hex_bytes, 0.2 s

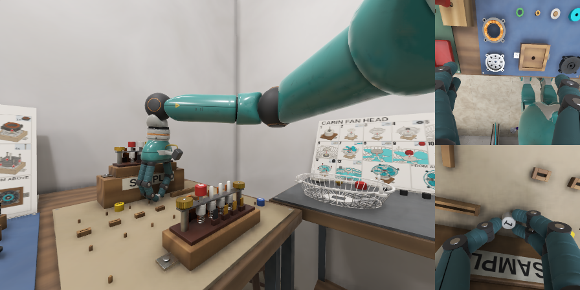R -167 143 447, -6 100 5, -47 1 -88, 12, tips 0 -16 146, 12 14 146, -12 13 147. L -433 -109 -68, 0 100 0, 70 0 72, 126, tips 0 75 145, 12 -74 147, -12 -74 147. Base. Head -46 1. Camera 163, 0 2 100, 100 0 0

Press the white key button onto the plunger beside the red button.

800800800800800800FFF8008817C68007B57DE8007A87D3800800800800800800000800800800800800800800800800800800800800800
